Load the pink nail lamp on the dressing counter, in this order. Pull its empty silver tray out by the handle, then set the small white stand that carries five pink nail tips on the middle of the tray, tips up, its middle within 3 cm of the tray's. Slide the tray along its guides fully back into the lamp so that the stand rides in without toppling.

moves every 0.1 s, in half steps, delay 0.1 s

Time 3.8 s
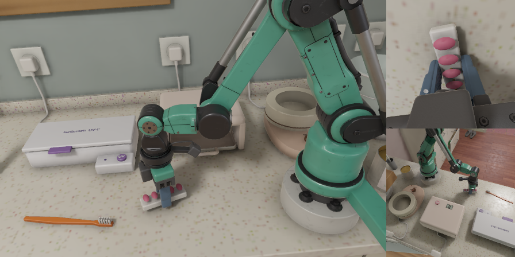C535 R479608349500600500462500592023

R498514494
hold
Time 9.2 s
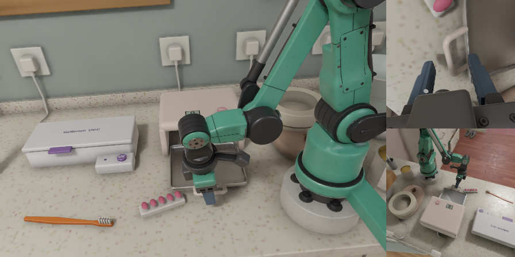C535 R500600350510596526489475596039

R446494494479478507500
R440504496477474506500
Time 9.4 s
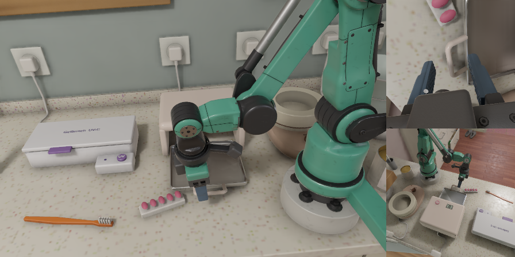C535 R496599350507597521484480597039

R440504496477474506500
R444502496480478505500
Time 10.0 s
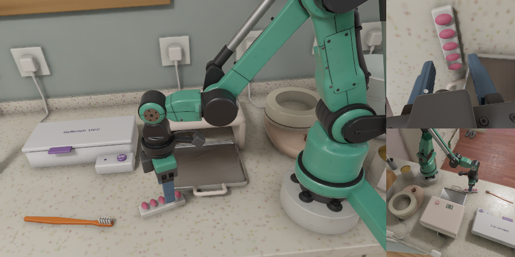C535 R481600349500600501463499593039

R496500500498498500500
hold
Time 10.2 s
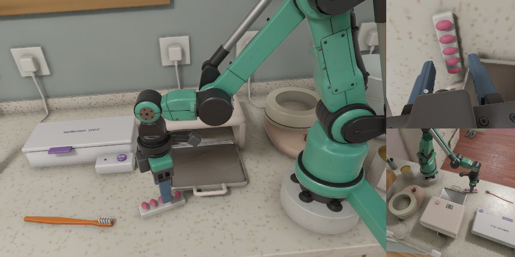C535 R480600349500600500462500593039

hold
R498514498
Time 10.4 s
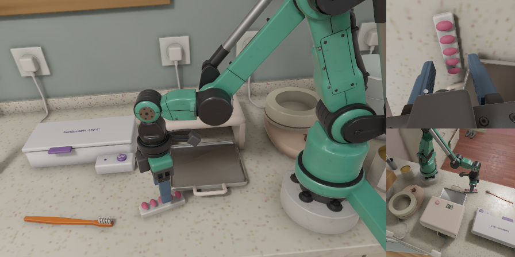C535 R479600349500600500462500592039

R494528498
R494538498
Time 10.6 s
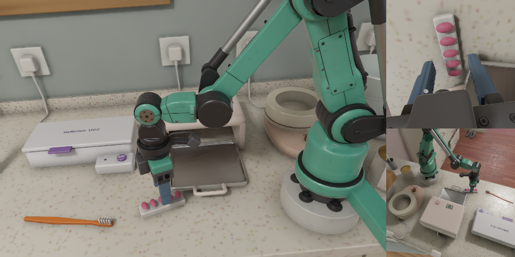C535 R479602348500600500462500592039

R496542498500500500495
R498534498
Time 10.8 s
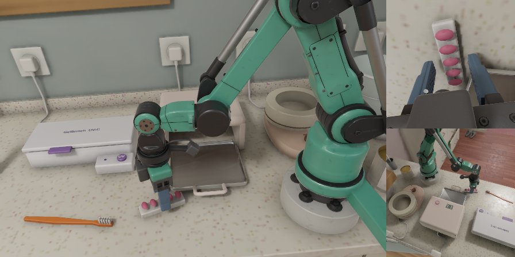C535 R478606348500600500462500592039

R498520500500500500495
hold
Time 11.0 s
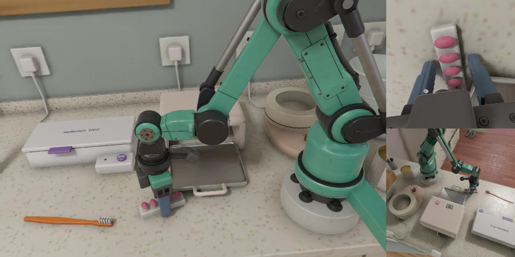C535 R478610348500600500462500592039

R500502500
R500500500500500500495
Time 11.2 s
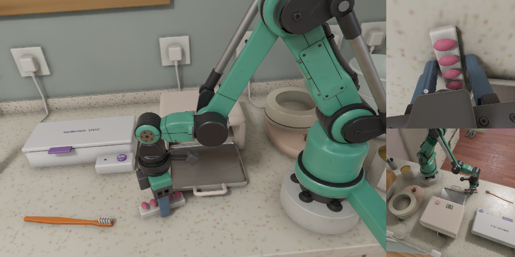C535 R478610348500600500462500592034

R500500500
R500500500500500500495
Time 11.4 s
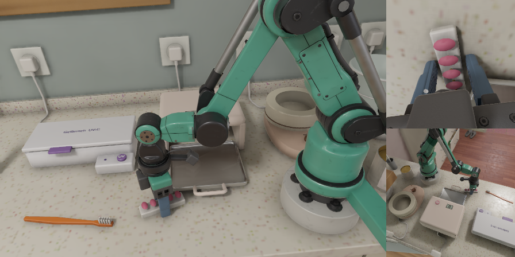C535 R478610348500600500462500592033

R500500500500500500495
hold
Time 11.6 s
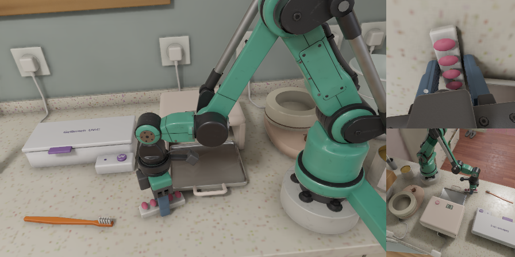C535 R478610348500600500462500592025

R500500500500500500495
hold
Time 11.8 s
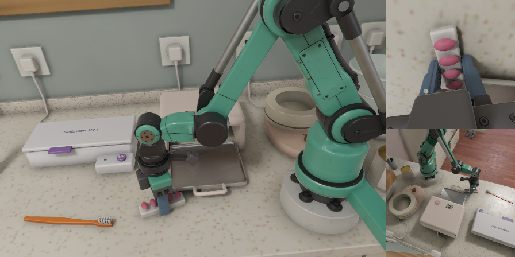C535 R478610348500600500462500592024

R500500500500500500495
R500498500500500500504
R500486500
R502470502
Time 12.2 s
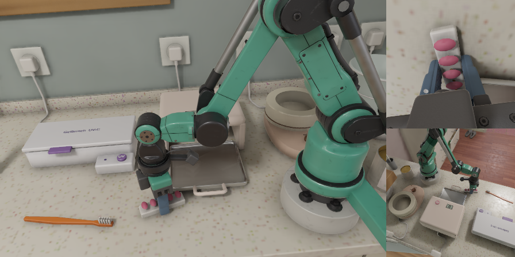C535 R478610348500600500462500592023

R509454513500504500500
R522446528500508500500
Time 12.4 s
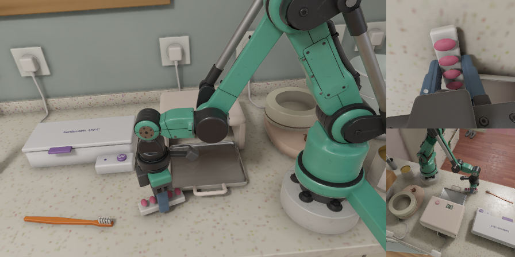C535 R478607348500600500462500592023

R541464549500516500500
R555488570502522500500
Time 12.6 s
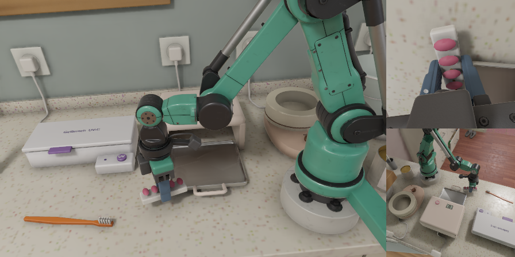C535 R481600352500600500466500594023

R560500579502524500500
R562502581500526500500
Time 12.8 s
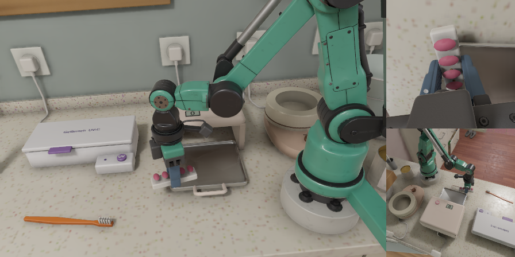C535 R486600358500600500472500596023

R559508576500524500500
R551514568500522498500
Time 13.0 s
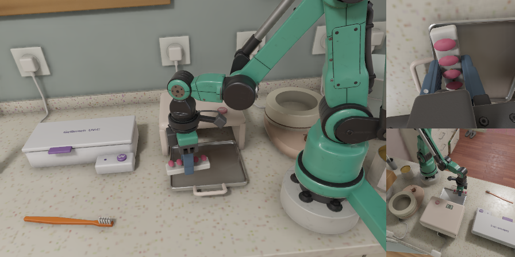C535 R494600368499600499483500599023

R535522545502514498500
R517526519
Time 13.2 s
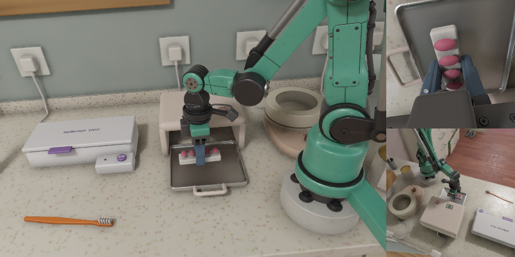C535 R498601374500600499489501599023

R504518506500502500500
R500508502
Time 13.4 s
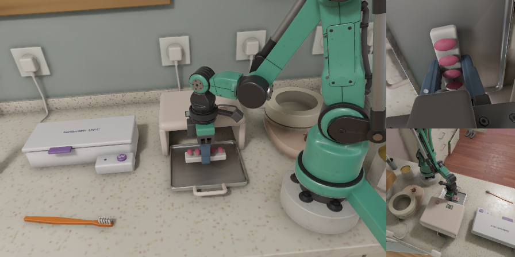C535 R500604376500600500492500600023

hold
hold
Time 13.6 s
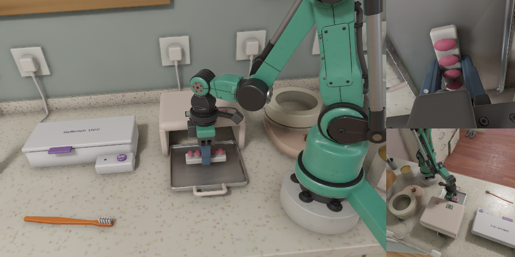C535 R500605376500600500492500600023

R500506500
R500514500
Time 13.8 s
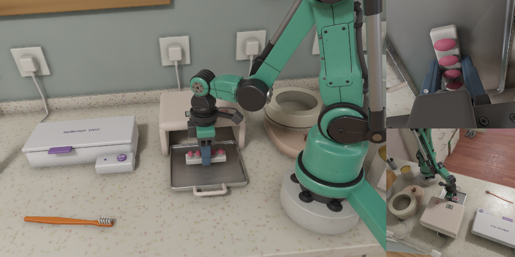C535 R500605376500600500492500600023

R500516500
R500516500500500500514
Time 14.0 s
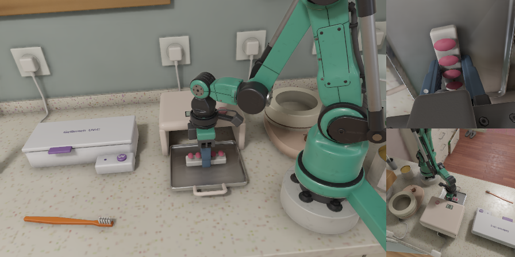C535 R500607376500600500492500600023

hold
hold
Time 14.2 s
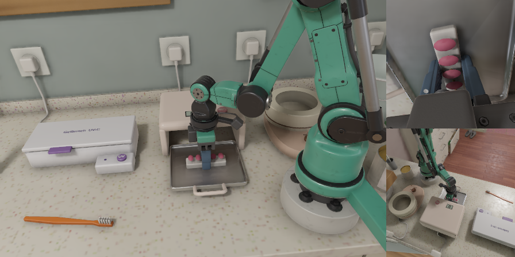C535 R500609376500600500492500600023

hold
hold
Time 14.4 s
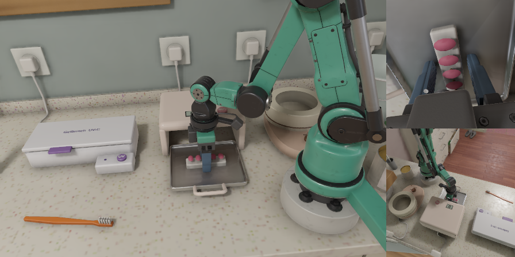C535 R500608376500600500492500600037

hold
R500484500
R500468496
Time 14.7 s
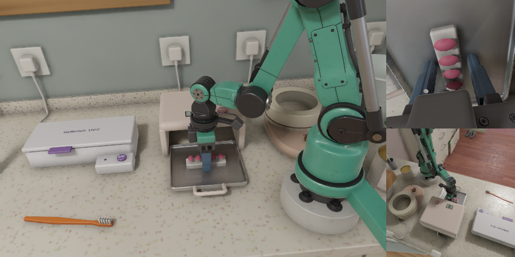C535 R500608376500600500492500600037

R502460476
R504458452500500500462
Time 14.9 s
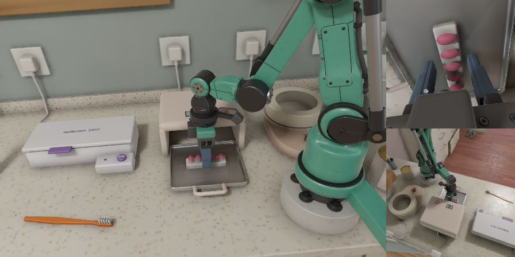C535 R500604376500600500492500600037

R506474424
R507494406
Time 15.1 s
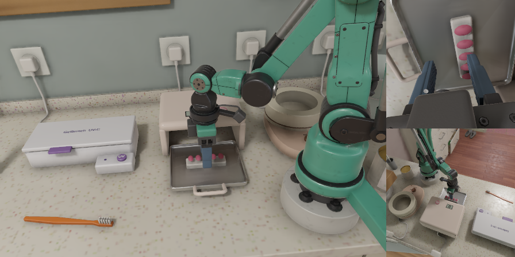C535 R501600369500600500492500600037

R509506402
R509508406
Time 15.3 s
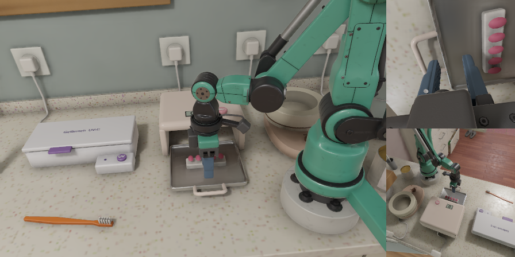C535 R502600359500600500492500600016

R507506428
R504504452
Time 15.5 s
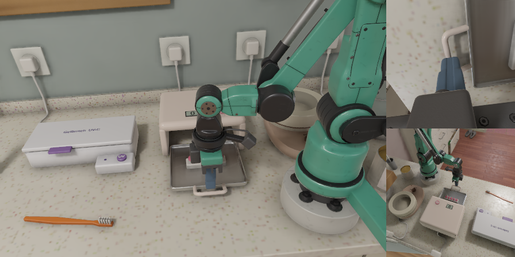C535 R503601350500600500492500600000

R502502476
hold
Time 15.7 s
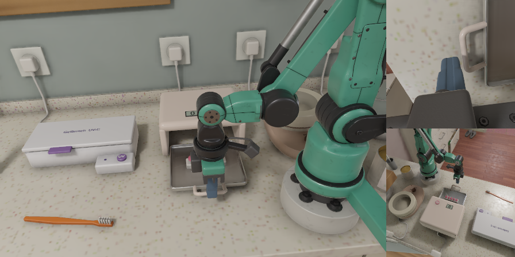C535 R503601346500600500492500600000

R500500498
hold
R500502500
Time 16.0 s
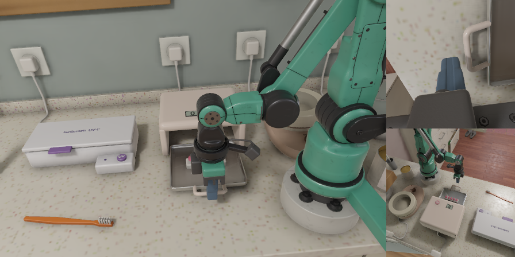C535 R503601345500600500492500600000

R500516502
R500528504
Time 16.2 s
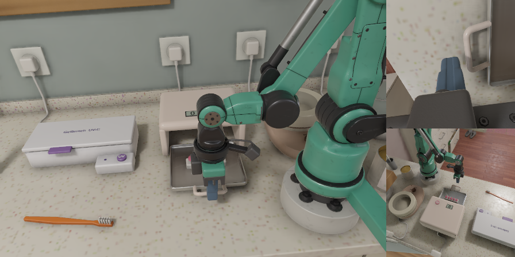C535 R503602345500600500492500600000

R499528514
R498520526
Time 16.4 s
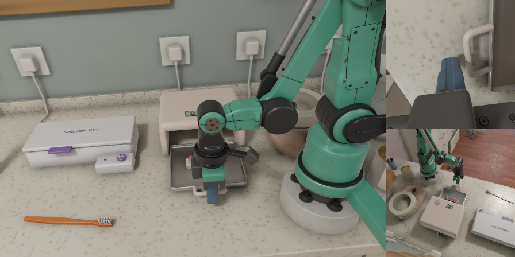C535 R503605346500600500492500600000

R497510540
R496506554
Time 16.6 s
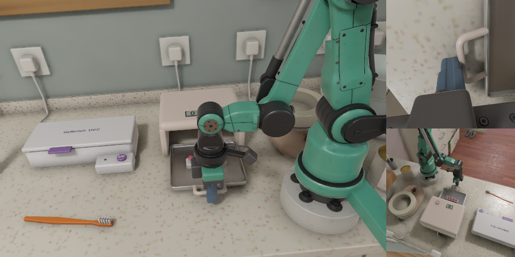C535 R503607349500600500492500600000

R495506564
R495506570
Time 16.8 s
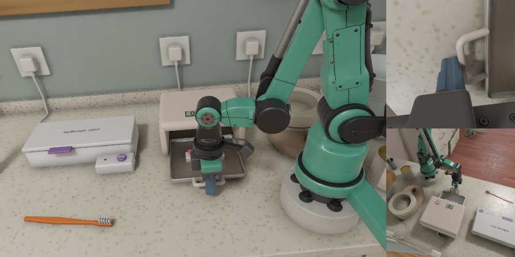C535 R502607355500600500492500600000

R493506572
R493506572
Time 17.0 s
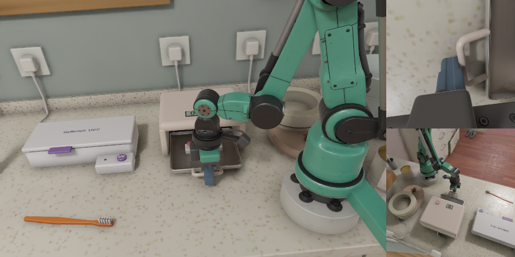C535 R502608363500600499492501600000

R495506564
R496506554
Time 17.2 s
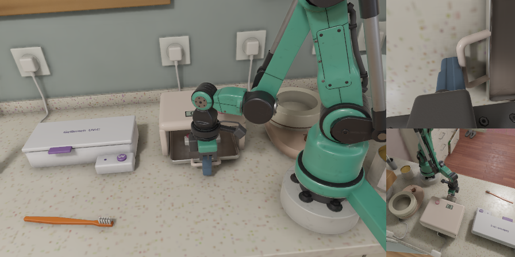C535 R501608371500600499492501600000

R497504540
R498502528
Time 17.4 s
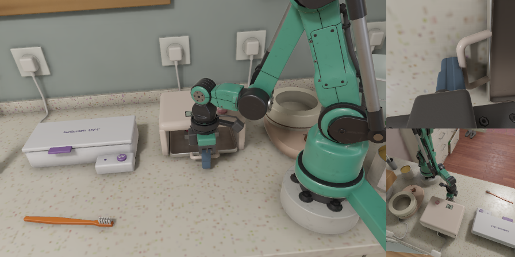C535 R501609376500600500492500600000

R499502516
hold
